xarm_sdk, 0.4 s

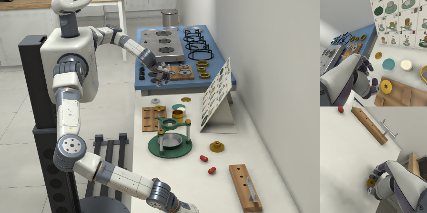R 482 -553 17, 0 -1 -100, 96 26 0, 20, tips 15 27 124, 24 63 125, 6 61 125, -9 40 63, -21 39 57. L 441 355 172, 0 0 -100, -70 -72 0, 12, tips 17 -28 107, 17 -66 108, 7 -44 74, -10 -40 66, -21 -39 59. Base. Camera 390 -1558 1047, 1 89 -47, 100 -4 -4
right.set_servo_cartesian([481.8, -552.5, 16.6, -180.0, 0.3, 105.4])
right.set_gripper_position(177)
right.move_thumb(14.9, 26.9, 124.1)
right.move_index(23.6, 63.2, 125.3)
right.move_middle(6.5, 60.6, 125.1)
right.move_ring(-9.4, 39.6, 63.3)
right.move_little(-20.7, 39.0, 56.8)
left.set_servo_cartesian([441.1, 355.1, 171.6, 179.8, 0.2, -44.3])
left.set_gripper_position(106)
left.move_thumb(17.2, -27.9, 106.7)
left.move_index(17.3, -65.9, 107.8)
left.move_middle(6.6, -43.8, 74.0)
left.move_ring(-9.6, -40.3, 65.7)
left.move_little(-21.4, -39.3, 59.4)
base.move(0.0, 0.0, 0.0)

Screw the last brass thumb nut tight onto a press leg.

right.set_servo_cartesian([481.9, -552.6, 16.7, -180.0, 0.3, 105.4])
right.set_gripper_position(41)
right.move_thumb(15.9, 36.0, 122.1)
right.move_index(22.6, 58.2, 124.2)
right.move_middle(6.4, 56.4, 123.3)
right.move_ring(-9.4, 39.9, 58.8)
right.move_little(-20.6, 39.3, 53.4)
left.set_servo_cartesian([441.0, 355.2, 171.7, 179.8, 0.2, -44.3])
left.set_gripper_position(105)
left.move_thumb(17.2, -27.8, 106.7)
left.move_index(17.7, -66.1, 107.8)
left.move_middle(6.6, -43.8, 74.1)
left.move_ring(-9.7, -40.2, 65.5)
left.move_little(-21.0, -39.3, 58.6)
base.move(0.0, -0.1, 0.0)
